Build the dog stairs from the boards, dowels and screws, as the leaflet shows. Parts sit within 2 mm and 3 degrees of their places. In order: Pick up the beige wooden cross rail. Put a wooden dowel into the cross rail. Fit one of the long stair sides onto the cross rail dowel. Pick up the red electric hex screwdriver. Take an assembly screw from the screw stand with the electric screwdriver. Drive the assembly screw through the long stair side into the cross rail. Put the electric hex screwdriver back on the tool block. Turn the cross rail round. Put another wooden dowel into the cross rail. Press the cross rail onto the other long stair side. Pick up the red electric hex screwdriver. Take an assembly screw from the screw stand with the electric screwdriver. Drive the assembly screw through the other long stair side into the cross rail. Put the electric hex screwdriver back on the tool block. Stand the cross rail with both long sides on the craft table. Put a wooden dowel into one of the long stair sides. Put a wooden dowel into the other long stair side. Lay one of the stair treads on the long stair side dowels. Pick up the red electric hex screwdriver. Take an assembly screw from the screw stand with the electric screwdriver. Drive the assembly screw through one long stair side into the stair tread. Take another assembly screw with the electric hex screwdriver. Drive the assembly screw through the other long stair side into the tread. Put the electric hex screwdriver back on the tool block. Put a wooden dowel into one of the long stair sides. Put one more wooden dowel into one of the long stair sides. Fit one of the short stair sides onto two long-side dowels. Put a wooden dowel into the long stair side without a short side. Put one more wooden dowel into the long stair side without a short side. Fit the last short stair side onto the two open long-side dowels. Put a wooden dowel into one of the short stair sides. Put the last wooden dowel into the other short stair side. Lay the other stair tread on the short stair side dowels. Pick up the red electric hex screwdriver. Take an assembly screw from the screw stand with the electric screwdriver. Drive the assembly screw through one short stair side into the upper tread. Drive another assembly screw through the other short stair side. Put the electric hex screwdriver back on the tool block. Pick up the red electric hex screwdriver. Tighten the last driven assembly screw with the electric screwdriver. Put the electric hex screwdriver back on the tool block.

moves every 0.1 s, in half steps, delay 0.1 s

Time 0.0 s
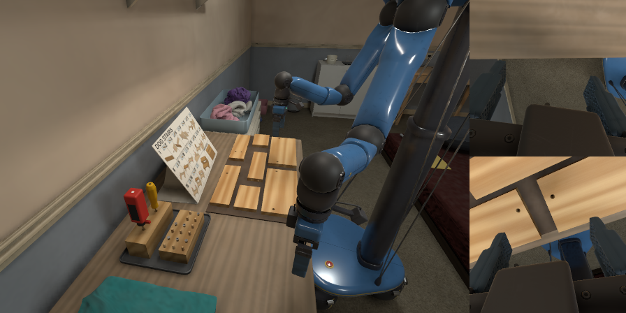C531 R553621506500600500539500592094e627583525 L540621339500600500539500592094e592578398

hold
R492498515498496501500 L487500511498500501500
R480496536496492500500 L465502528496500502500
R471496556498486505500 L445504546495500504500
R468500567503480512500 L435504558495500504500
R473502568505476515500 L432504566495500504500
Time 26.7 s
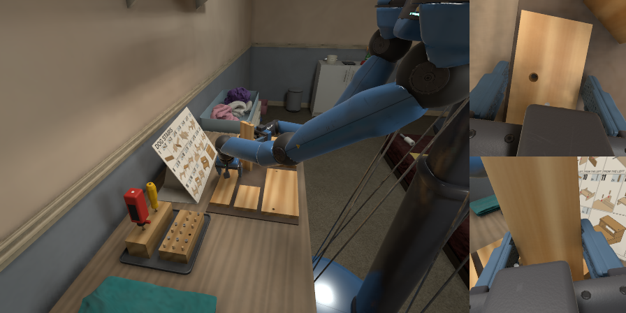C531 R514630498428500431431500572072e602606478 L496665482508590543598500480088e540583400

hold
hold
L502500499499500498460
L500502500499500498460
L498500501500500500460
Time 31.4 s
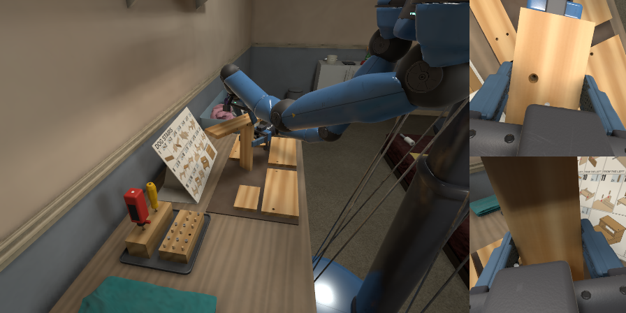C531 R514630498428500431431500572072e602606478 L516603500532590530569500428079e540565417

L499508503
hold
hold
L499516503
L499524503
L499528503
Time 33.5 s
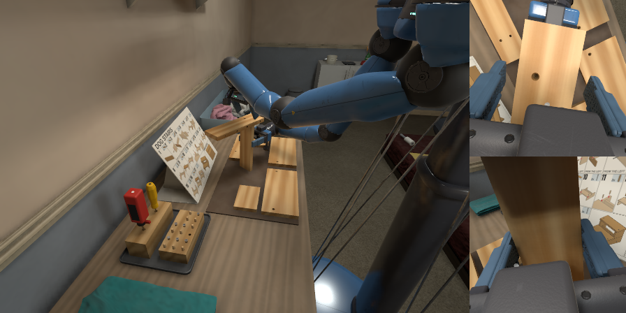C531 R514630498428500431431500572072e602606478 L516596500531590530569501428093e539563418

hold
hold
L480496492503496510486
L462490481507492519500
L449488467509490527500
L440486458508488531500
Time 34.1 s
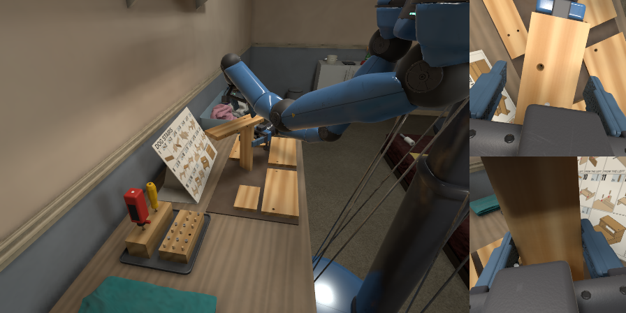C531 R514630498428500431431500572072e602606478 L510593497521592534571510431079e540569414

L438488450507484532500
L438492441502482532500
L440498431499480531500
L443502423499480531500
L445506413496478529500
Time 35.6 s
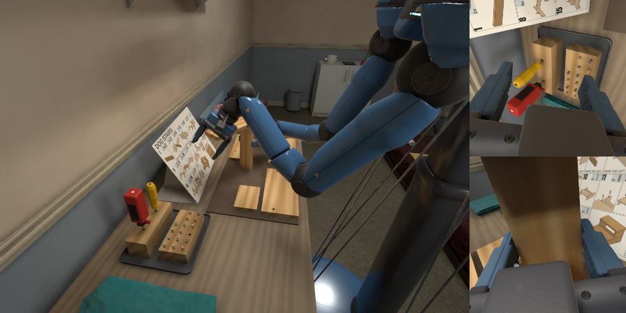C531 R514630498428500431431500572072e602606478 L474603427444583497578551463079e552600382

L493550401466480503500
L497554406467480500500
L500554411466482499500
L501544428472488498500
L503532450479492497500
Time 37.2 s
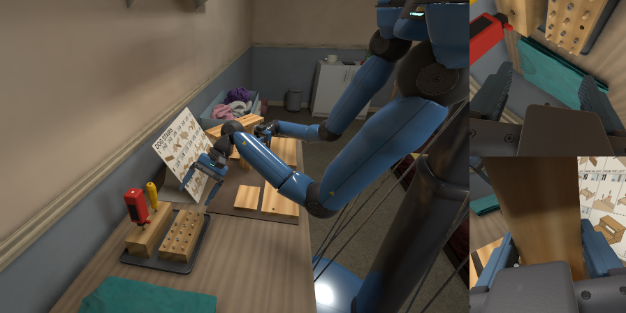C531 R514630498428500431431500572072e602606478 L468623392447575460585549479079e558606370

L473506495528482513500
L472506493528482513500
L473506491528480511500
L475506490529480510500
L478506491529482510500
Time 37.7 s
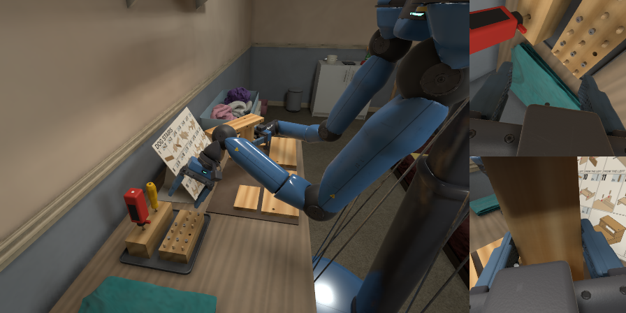C531 R514630498428500431431500572072e602606478 L460624390444578471579560510079e556606368

L480506490528480509500
L480506490528480509500
L479508488528480509500
L481508487528480509500
L483506488528480509500
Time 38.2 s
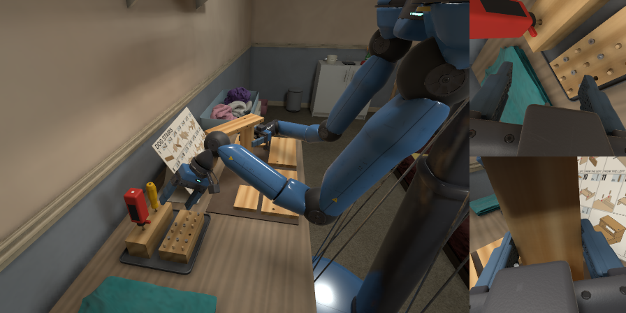C531 R514630498428500431431500572072e602606478 L454626387442579482569560541079e555606364

L483504488528480507500
L483504488528480507500
L482502491528478509500
L482502491528480509500
L481500493529480506500
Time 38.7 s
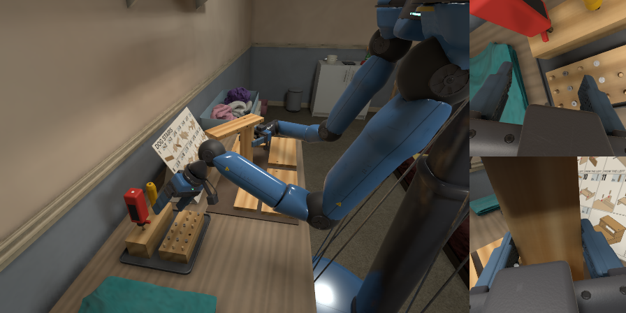C531 R514630498428500431431500572072e602606478 L449627383438578492552548571079e556607361

L481496493529480506500
L479490497530482508500
L477488498530482508500
L474484501528482509500
L472478502529484510500
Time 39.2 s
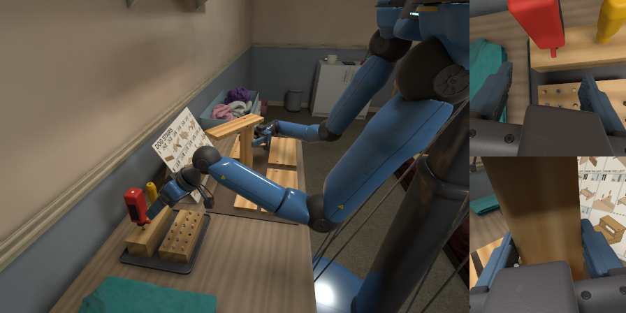C531 R514630498428500431431500572072e602606478 L443625382434575503534527590079e554607359

L469470506531486509500
L464466508531486509500
L455476513528488511500
L448490516522490509500
L445514515513494505500
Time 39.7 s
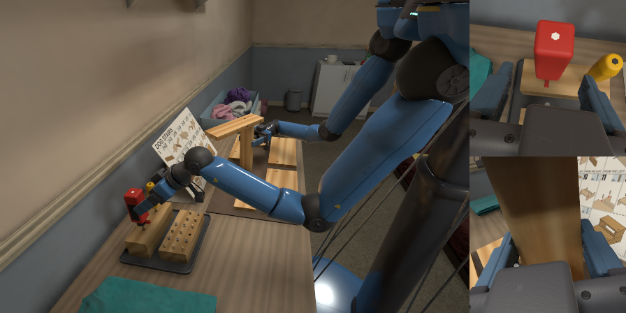C531 R514630498428500431431500572072e602606478 L433619384426566513521503598079e549605359

L448534512
L458534509
L469524506
L486514502
hold
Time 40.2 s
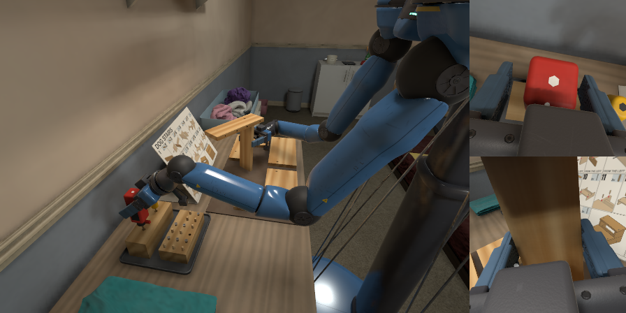C531 R514630498428500431431500572072e602606478 L422625387425564515519500598079e542601360

hold
L500502500500500500460
L500502500500500500460
L500500500500500500460
hold
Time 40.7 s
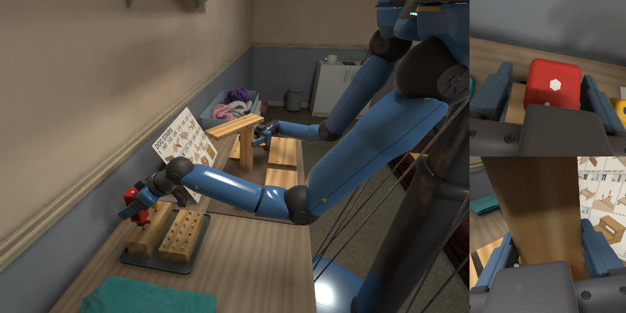C531 R514630498428500431431500572072e602606478 L421626387425564515519500598079e542601360

L499500503500502500460
L499500503500500500460
L500500500500500500460
L500500500500500500490
L500500500500500500490
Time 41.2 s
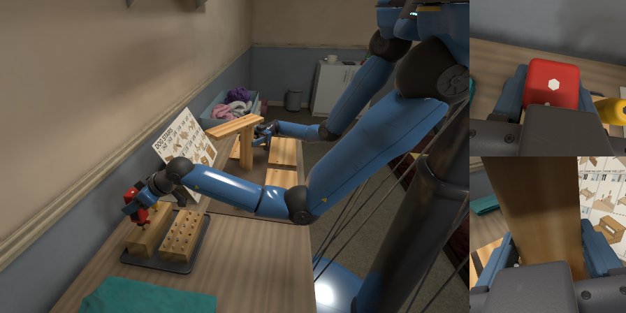C531 R514630498428500431431500572072e602606478 L421626387425564515519500598046e542601360

L498500501500500500490
hold
hold
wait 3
L501496502
L501474502
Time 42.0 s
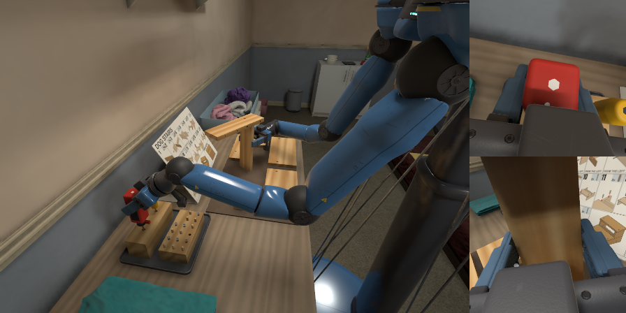C531 R514630498428500431431500572072e602606478 L421626387425564515519500598046e542601360

L498446501
L498428501
L501428502
L501444502
L500460500
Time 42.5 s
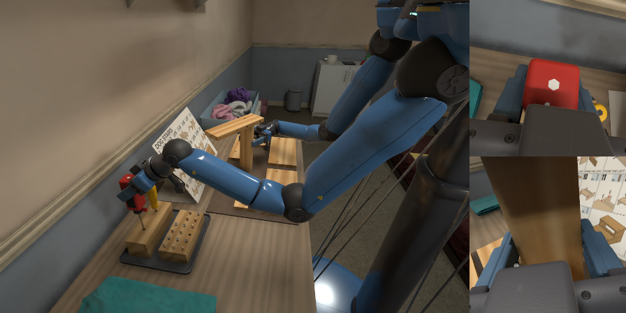C531 R514630498428500431431500572072e602606478 L421610387425564515519500598046e539599361

L506460499501500502500
L521458497
L553476490499502503500
L581498483499504503500
L583516483500504500500
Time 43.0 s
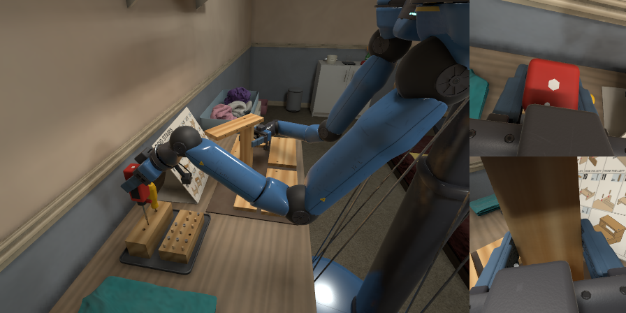C531 R514630498428500431431500572072e602606478 L432603384424563516521500598046e546603359

L568526485
L540536492
L516538497
L504524500
L503506501
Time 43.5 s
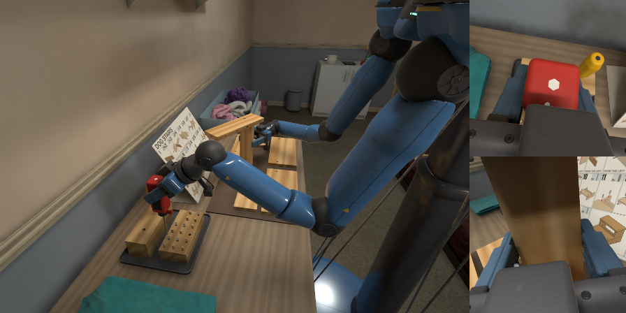C531 R514630498428500431431500572072e602606478 L442611382424563517522500598046e557608357

hold
hold
hold
L500504500
L500510500
L502510499
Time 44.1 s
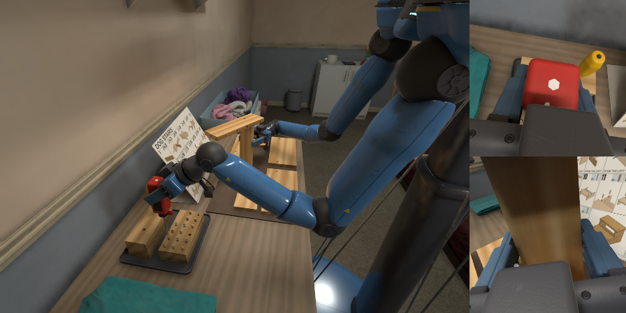C531 R514630498428500431431500572072e602606478 L442612382424563517522500598046e558608356

L502508499
L500508500
L501510502
hold
hold
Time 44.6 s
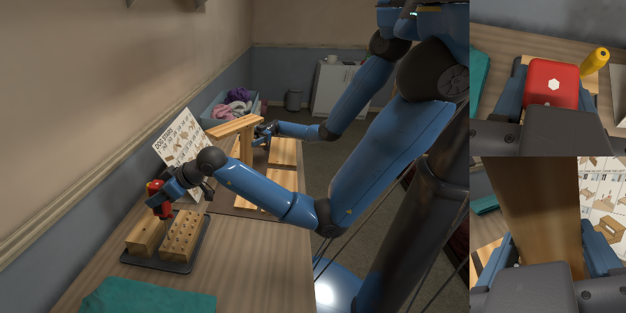C531 R514630498428500431431500572072e602606478 L442614382424563517522500598046e559608356

hold
hold
hold
hold
hold
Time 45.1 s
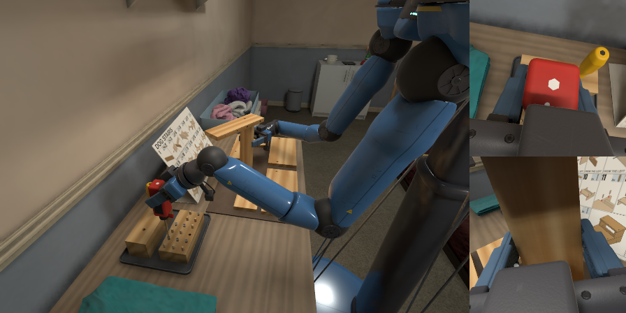C531 R514630498428500431431500572072e602606478 L442614382424563517521500598046e559608356

hold
hold
hold
hold
hold
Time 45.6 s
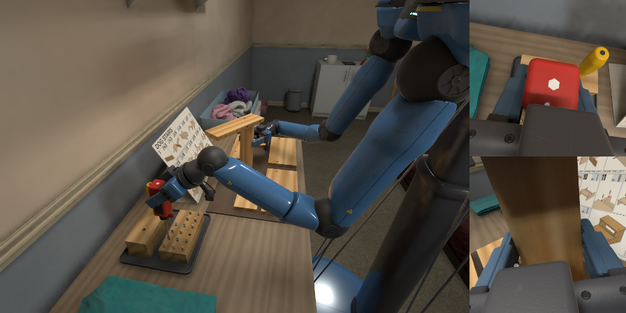C531 R514630498428500431431500572072e602606478 L443614382424563517521500598046e559608356

hold
hold
hold
hold
hold
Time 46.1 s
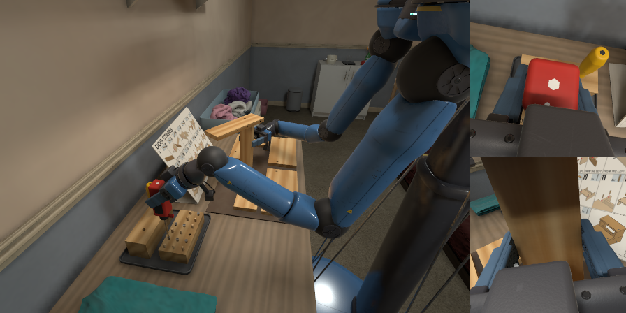C531 R514630498428500431431500572072e602606478 L442614382424563517521500598046e559608356

hold
hold
hold
hold
hold
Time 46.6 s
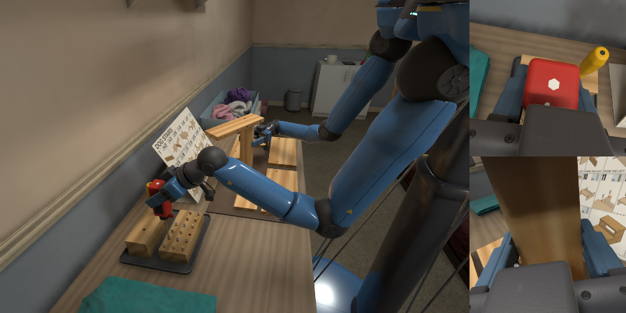C531 R514630498428500431431500572072e602606478 L443614382424563517521500598046e559608356

hold
hold
hold
hold
hold
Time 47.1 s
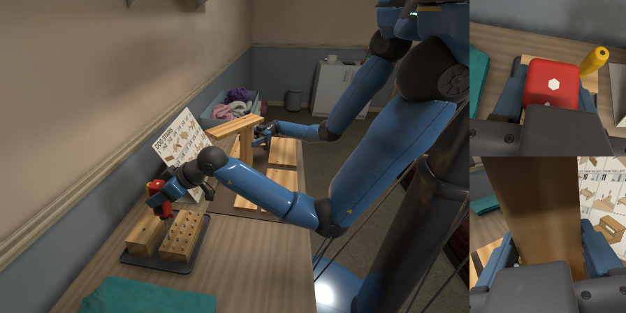C531 R514630498428500431431500572072e602606478 L443614382424563517521500598046e559608356

hold
L498498501
L498490501
L498480501
L498472501
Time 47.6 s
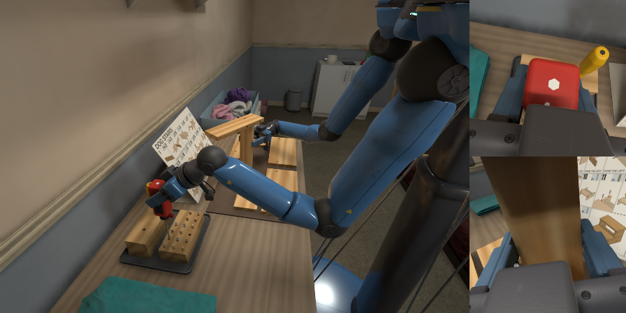C531 R514630498428500431431500572072e602606478 L442614382425564517522500598046e558608356

L500468500500500500500
L501464502
L501462502
L498462501
L500464500
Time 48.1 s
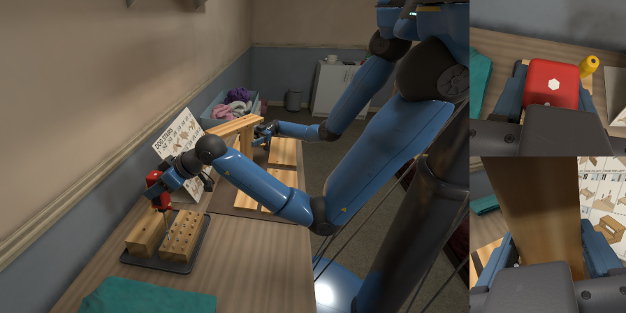C531 R514630498428500431431500572072e602606478 L442605382425564517522500598046e555607357

L500468500
L501480502
L501492502
hold
hold
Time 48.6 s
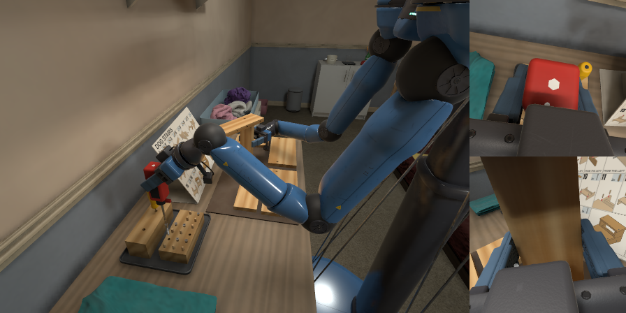C531 R514630498428500431431500572072e602606478 L442599382425564517522500598046e552606358

L499478516500504500500
L498458538501510502500
L495452569502518504500
L496458593502524504500
L500458602502526504500
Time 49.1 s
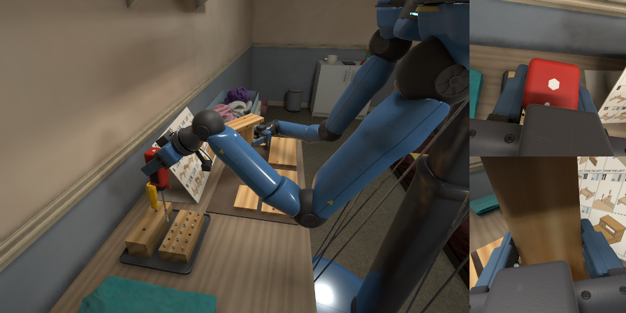C531 R514630498428500431431500572072e602606478 L442591393426562525531500595046e547604360

L504456605503528505500
L507456603501528506500
L511456601501526506500
L514454600503526505500
L519454600502526504500
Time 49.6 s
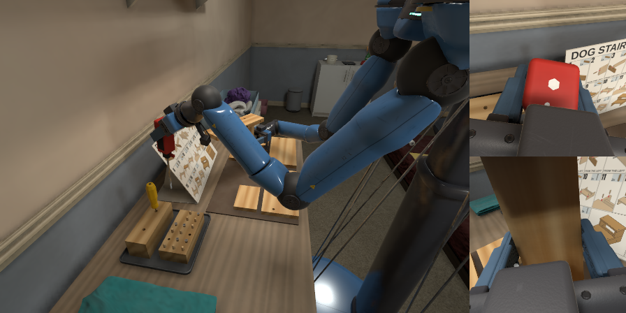C531 R514630498428500431431500572072e602606478 L443580421431558543554501584046e539598370

L524452597502526504500
L528452595502526504500
L532452595500526504500
L536452594500526504500
L541454591502528504500
